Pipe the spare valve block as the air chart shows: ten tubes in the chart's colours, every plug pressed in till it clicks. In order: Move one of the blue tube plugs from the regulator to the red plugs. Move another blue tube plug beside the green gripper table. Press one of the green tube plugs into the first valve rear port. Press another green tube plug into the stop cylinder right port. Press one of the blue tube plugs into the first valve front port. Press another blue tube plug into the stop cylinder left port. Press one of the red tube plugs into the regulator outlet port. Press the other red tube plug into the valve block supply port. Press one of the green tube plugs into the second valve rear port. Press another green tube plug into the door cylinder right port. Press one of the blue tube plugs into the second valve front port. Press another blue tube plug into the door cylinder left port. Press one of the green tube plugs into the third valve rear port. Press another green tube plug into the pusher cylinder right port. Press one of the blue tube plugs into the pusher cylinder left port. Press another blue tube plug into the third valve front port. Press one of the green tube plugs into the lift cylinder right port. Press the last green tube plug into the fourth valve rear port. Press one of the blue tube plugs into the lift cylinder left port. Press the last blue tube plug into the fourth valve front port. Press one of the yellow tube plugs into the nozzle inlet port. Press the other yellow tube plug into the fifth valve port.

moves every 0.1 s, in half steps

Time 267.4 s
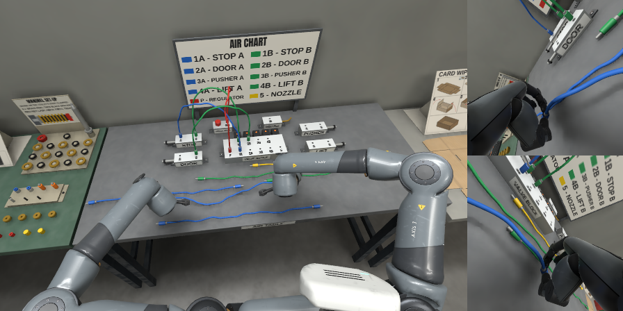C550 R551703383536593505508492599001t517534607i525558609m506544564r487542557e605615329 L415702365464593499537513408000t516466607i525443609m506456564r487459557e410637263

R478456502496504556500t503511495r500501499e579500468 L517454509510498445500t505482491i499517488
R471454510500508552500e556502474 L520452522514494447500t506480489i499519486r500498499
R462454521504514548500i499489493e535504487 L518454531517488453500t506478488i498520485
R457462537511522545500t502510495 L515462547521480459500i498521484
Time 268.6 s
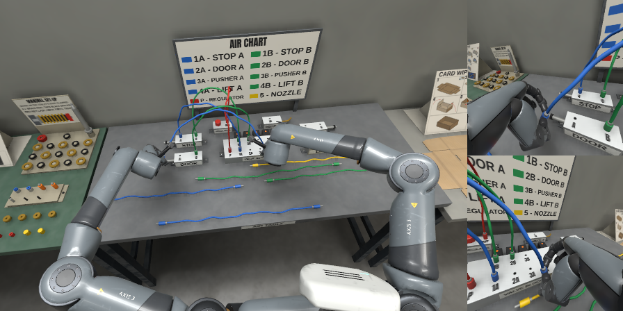C550 R524685414467588533560493580001t516534607i525557609m506545563r486543556e599622335 L424685404526587541577506437000t514465607i525443609m506455563r486457556e412637282

R466526554498502528500 L520526562504498472500
R463530537498500532500 L527530548504500470500
R462530527498500532500 L531532536504500470500
R467526518498500526500 L530528524502500476500
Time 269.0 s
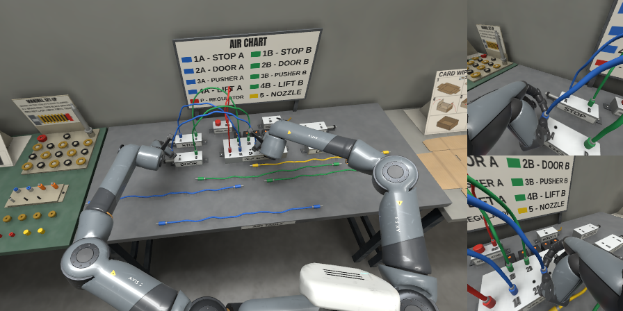C550 R515691423449580532561508578001t516534607i525557609m506545563r486543556e595631339 L430691416544579543578491438000t514465607i525443609m506455563r486457556e414642292

R475522512499498518500 L523520518501500482500
R483514507499498510500t505520489i498480485 L515512509503500490500t508483491i499518486
R492506501502500506500t505516491i499483488m500500499r500501499 L510508505502500496500t508487494i499515489m500499498r500499499
R496502500t504512494i499487491 L504502502500500498500t507492496i499511492
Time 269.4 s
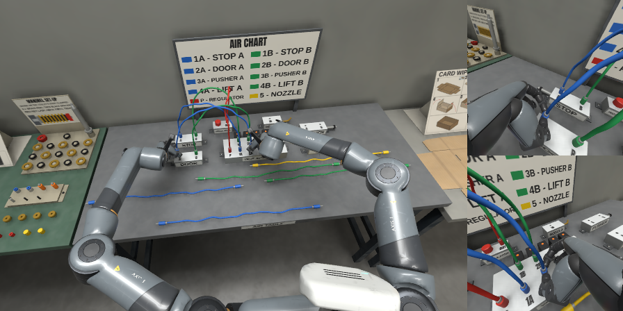C550 R511694425441575531560515579001t516534607i525557609m506545563r486543556e594635341 L434694419551574544577485438000t515466607i525443609m506455563r486457556e415645295

Rt504510496i499489493 Lm500500499r500500499
R498500500 Lm500500501r500501500
Rm500500501r500500501
hold
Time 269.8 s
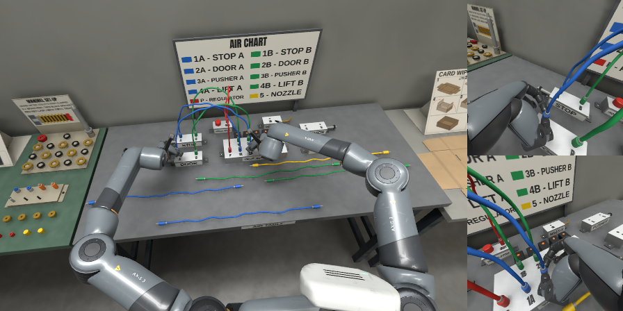C550 R510694425441574531560515579001t517534608i525557609m506545562r486544555e594635341 L434694419551574544577484438002t518468607i525443608m506455562r486457556e415645295

hold
hold
R500504500504500496500 L502506500510500499500
R500508502509500493500e486490497 L504512502518500497500
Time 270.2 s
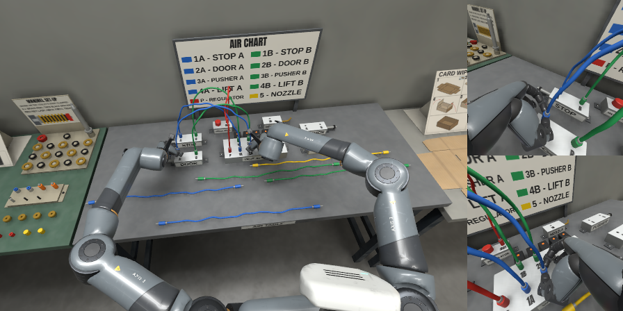C550 R510695425442575532560513579001t518534608i525557609m506545563r486544556e593635341 L434694419551572546576486437002t519468607i525443608m506454563r486457556e415645294

R500508502 L502512500t502488495i499511493r500500501
R500504500 L500506498504500498500t502489496i499510494
R502506500 L500504500
R502506500 L502504500
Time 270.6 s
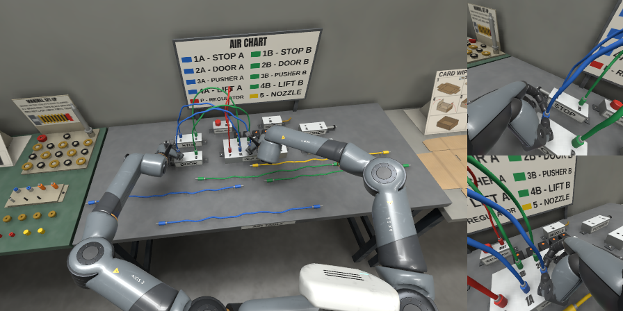C550 R510696425443575534560510579001t518534608i525557609m506545563r486544556e592634341 L434696419552569550576488436002t518467608i525443609m506454563r486457556e414647293

R500506500 L502506500
R500506500 L500508500
R500510500 L500510500
R500512500t502511494i499488492 L500510498
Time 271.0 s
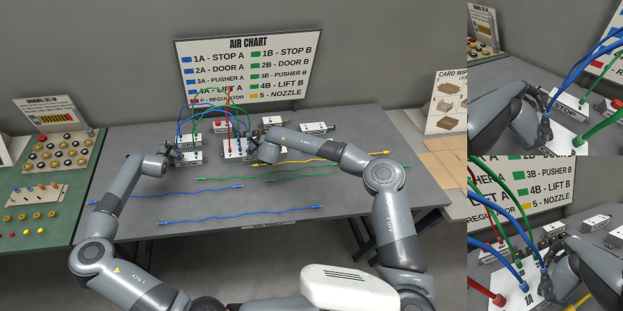C550 R510697425443575534560510579001t518533608i525557609m506545563r486544556e592634341 L434697419552569550576489436002t518467608i525443609m506454563r486457557e414647294

Rt502514493i499486491r500499500 L500510498t502487494i499512492
R500506500t503516491i499484489 Lt503485493i499514490
Rt503519490i499483488 Lt503483491i499516488
Rt504521489i499481486 Lt504481490i499518487
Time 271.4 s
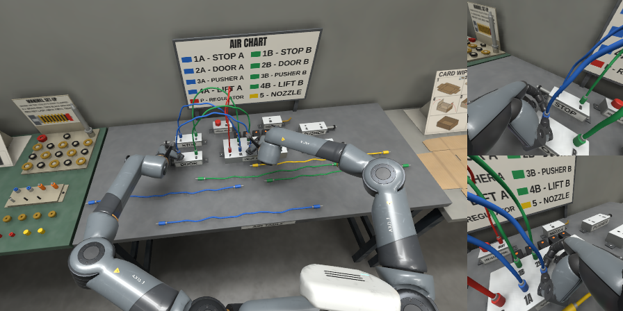C550 R510698425443575534560510579001t518533607i525557609m506545563r486543556e592635341 L434698419552569550576489436002t518467607i525443609m506454563r486457557e414647293

Rt504523487i499479484 Lt504479488i498520485
Lt505478487i499521484
hold
L500506500498500504500
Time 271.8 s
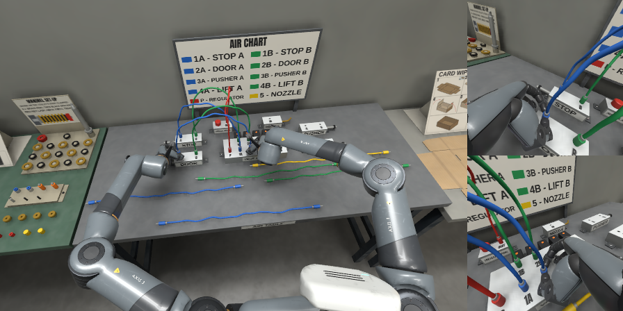C550 R510698425443575534560510579001t517533607i525557609m506545563r486543556e592635341 L434698419552569550576489436002t517467607i525443609m506454563r486457557e414647293

L500510500493500508500
R502508500498500494500 L500514500491500509500
R504510498493500483500 L498518502493498508500
R504514500489502479500 L498522502496498506500
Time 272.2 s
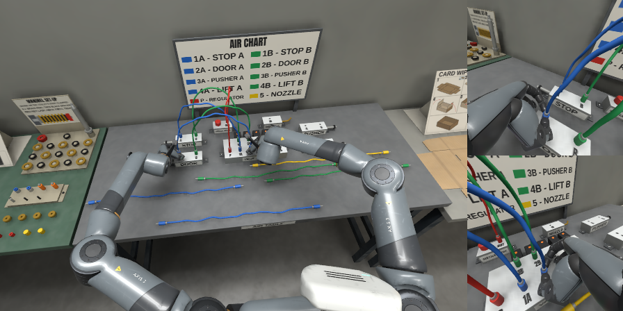C550 R511698425447578533561508579001t517534608i525557609m506545563r486543556e590635341 L435698419548573548577491437002t518467607i525443609m506454563r486457557e415646295

R502520502491502481500 L498528500496500504500
R500524502493500485500 L500528500
R500530504
R500528504 L500520502
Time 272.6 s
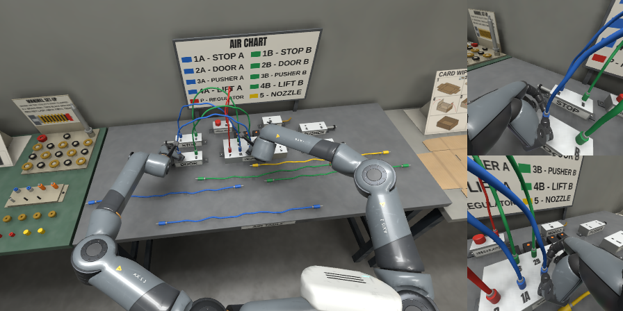C550 R511700425455584530562505578001t517534607i525557609m506545563r486543556e586636342 L434699419547574548577491437002t518467607i525443609m506454563r486457557e415647296

hold
hold
hold
hold
Rt504522488i499480486 L500518502t503479488i498520485
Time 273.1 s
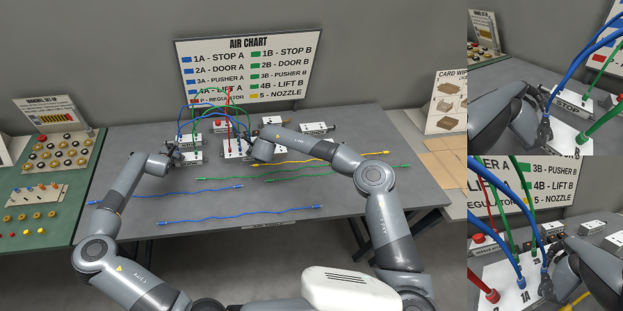C550 R511700425455584530562505578001t517533607i525557609m506545563r486543556e586636342 L434699419547574548577491437002t518467607i525443609m506454563r486457557e415647296

R500510500498500500500t502511495i499489494 L500510500498500500500t501489495i499511494
R500502500500500500500t500499500i500499500 L502502500500500500500t500501500i500501500
R500500500i500501500 L502500498i500499500
Rt500498500i500502500 Lt500502500i500498500
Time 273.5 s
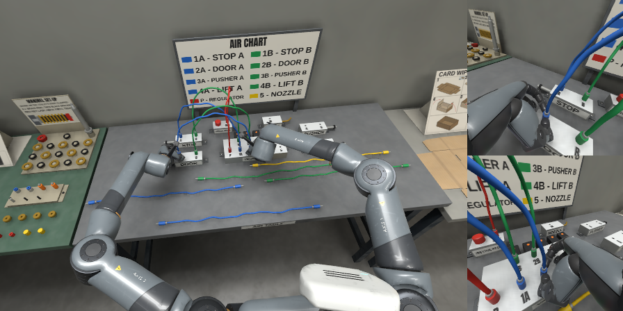C550 R511700425455584530562505578003t517532608i525558609m506545563r486543556e587635341 L434699419547574548577491437004t518468607i525442609m506454563r486457557e415646295

R500500500t500498500i500503500 L502500500t500502500i500498500
R502500500t500496500i500504500 Lt500504500i500497500
R504496498t500495500i500506500m500499505r500499504 L498498498t500504500i501494500m500501505r500502504
R506492496498500502500t500497500m500500506r500497506 L494494496496500502500t500502500m500502507r500503506
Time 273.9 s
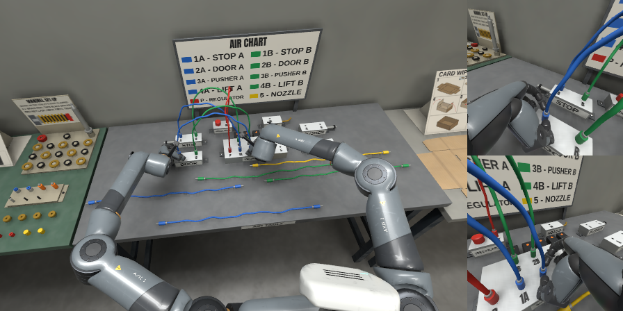C550 R511699425455584530562505578008t517529607i525562609m506545564r486542557e587635341 L435699419547574548577491437008t518471607i525438609m506455564r487458557e415646295

R513486493496500502500m500500506r500497507 L487486491492500505500m500500507r500502507
R521482489496500504500m500500506r500499506 L481478487487500507500i500499500m500500506r500500506
R529472486495500508500m500499505r500500504 L473468480488498503500m500500505r500500504
R536464481497500510500m500499504r500501503 L470460472492500499500t499500500m500501504
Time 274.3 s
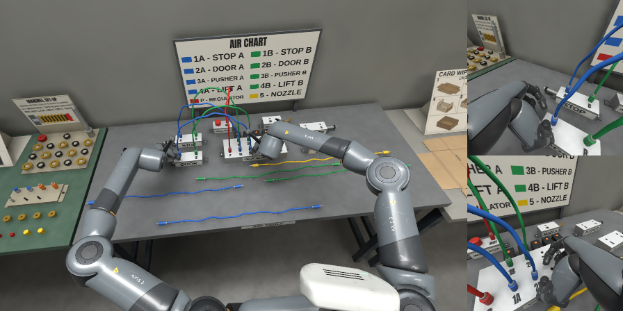C550 R515695423452583528562510578011t517527607i526565609m506544572r487540565e593633340 L430695416545579542578489438010t518472607i526435609m506456572r487459565e414644293

R538456469501500514500 L471456460498500496500r500500501
R539454457505500516500m500500501 L474454448503500492500r500500501
R542462445503498510500m500500501 L487462435502502494500
R544474441500496500500 L499474432502506502500
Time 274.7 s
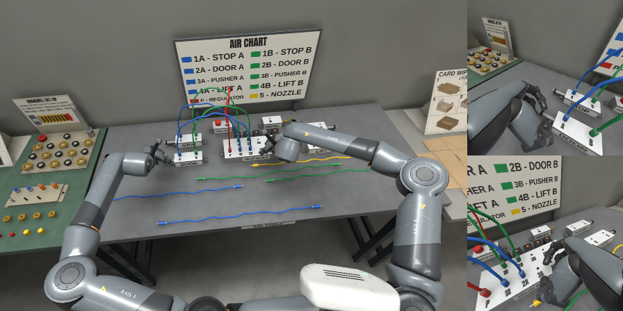C550 R525686413444578529560514579010t517528607i526565609m506544575r487541566e608626335 L425685403548577542577487438010t517472607i526435609m506456574r487460567e411641281

R552488452497492484500 L516490443495510516500
R562502468492490467500e528476476 L529502458488512529500
R573512485489488455500 L538510479483514541500
R582516500488486449500 L541514493480518549500
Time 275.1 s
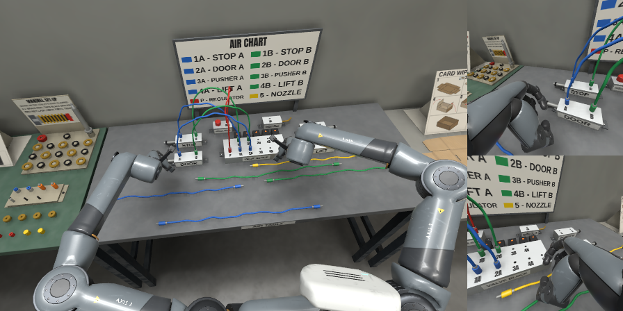C550 R539687406463591521556503583010t517527607i526565609m506544575r487541566e616621329 L431686395531590531573499431010t517472607i526435609m506456574r487460567e410638276

R586518506486484445500 L544516499480518551500e515490547
R588516508486484445500 L546516501480518553500e520486556
R588516506488484445500 L546516501480518555500
R586516506488484445500 L546516501480518555500
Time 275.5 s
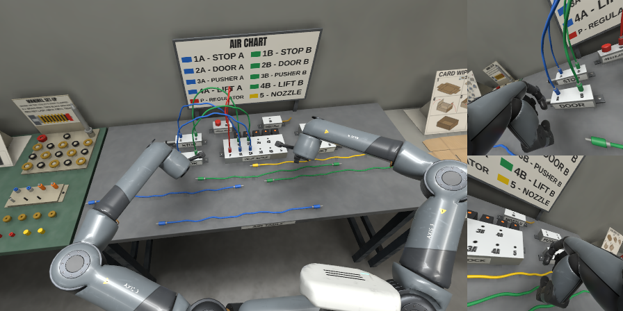C550 R560690408501599510544490589010t517528607i526565609m506544575r487541566e617620328 L439690394496599515560514421010t517472607i526435609m506456574r487460567e414636287

R586516506488484445500 L546516501480518553500
R584518506488484445500 L546518501478518553500
R584518506488484443500 L546520501478518553500
R584518506488484443500 L546518501480518553500
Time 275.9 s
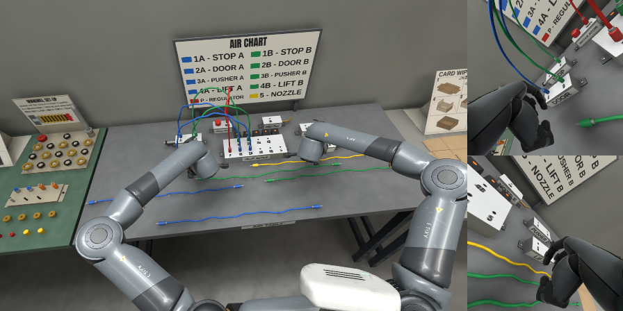C550 R580694409541591504527484595010t517528607i526565609m506544575r487541566e615619328 L448694394460592503542521411010t517472607i526435609m506456574r487460567e422635301

R584518506488486445500e486494503 L546520499480518553500
R580518506488486449500 L544518499482518551500
R570514505489486455500 L538516501485516543500
R556512504493488463500 L532512500487512535500
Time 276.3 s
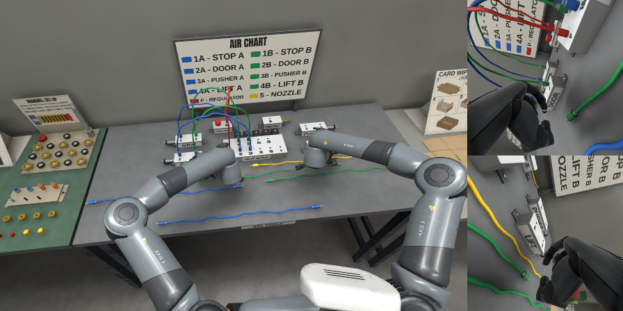C550 R597697410570572503511485598010t517528607i526565609m506544575r487541566e613619329 L456697395431572499523520405010t517472607i526435609m506456574r487460567e432635313

R536506503496494476500 L520508499490508523500
R520504499497496486500 L510504499495504512500
R508502499499498492500 L504502498498502506500
R504500498
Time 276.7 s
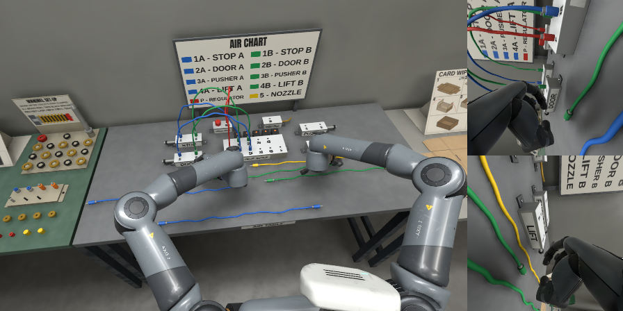C550 R601697411577564504507486599010t517528607i526565609m506544575r487541566e613619329 L458698394425566499518519403010t517472607i526435609m506456574r487460567e436635317

hold
R502500500500500500500
L500500500
hold
R500502500 L500502500
R500512500500498500500 L500512500500502502500
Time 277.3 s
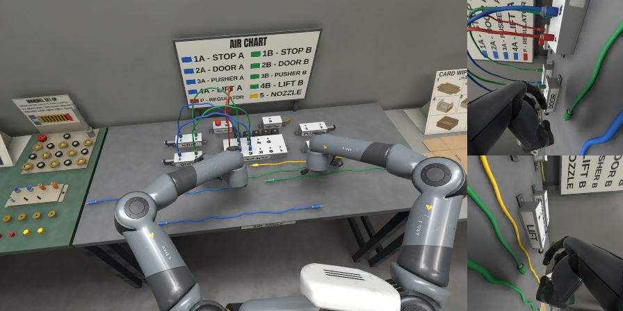C550 R602698411577564504507486599010t517528607i526565609m506544575r487541566e613619329 L458698394425566499518519403010t517472607i526435609m506456574r487460567e436635317

R500526500500496500500 L500524502
R500538502500494500500 L500538502500502500500
R502544502 L498546502500502500500
R502540500500498500500 L498542500
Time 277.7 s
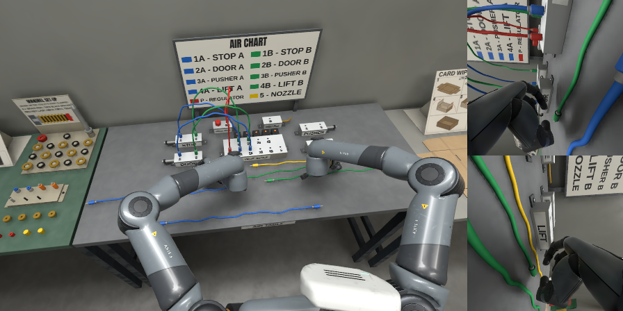C550 R602705411576564506504486599010t517528607i526565609m506544575r487541566e612622331 L458705395424565500516519403010t517472607i526435609m506456574r487460567e437638319

R500530500 L500534500
R498520500 L500522500
R498512500 L500512500
hold
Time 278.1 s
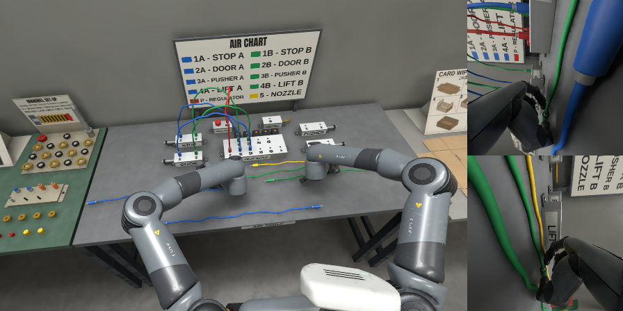C550 R602709411577564507504486599010t517528607i526565609m506544575r487541566e611625333 L457710395424565500516519403010t517472607i526435609m506456574r487460567e438640320

hold
R500506500t501500500
R500508500i500499500
hold
Li500501500
Rt502500501
hold
Rt502503500i500497500 Lt501498500i500503500
Rt501505500i499495500 Lt500496500i499505500
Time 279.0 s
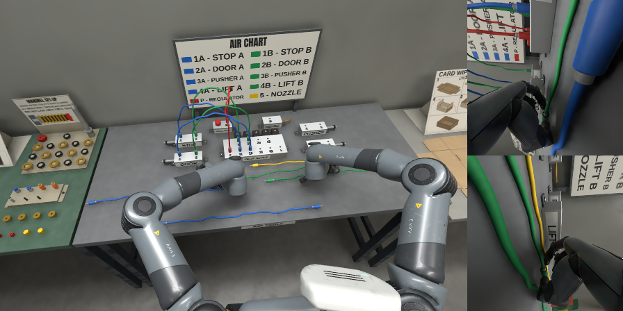C550 R602710411576564507504485599010t516528608i526565609m506544575r487541566e611625333 L458710395424565500516519403009t517472607i526435609m506456574r487460567e438640320

hold
Ri500494500 Lt500497500i500505500
Ri500499499 Li499505500
R502508498
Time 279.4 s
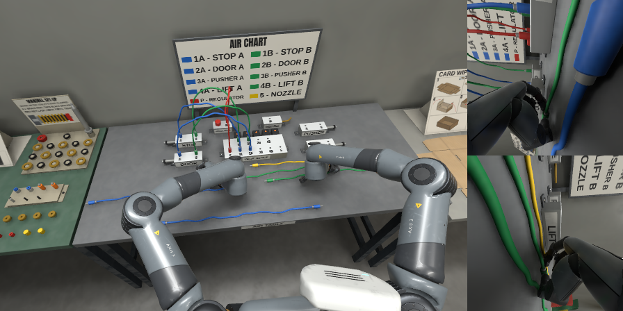C550 R602710411576564507504485599004t517532608i525562610m506544575r487541566e611625333 L458710395424565500516519403003t517468607i525440609m506456574r487460567e438640320

Rt501499499i500496498 Lt500501500i500502500
Rt502506496i499489495m500500498r500500498 Lt501494497i499507496m500500499r500500499
Rt501500500i500499500m500501500r500500501 Lt503484492i499514491m500500497r500500497
Rt500503501i500502501m500500501r500500501 Lt504478487i499519486
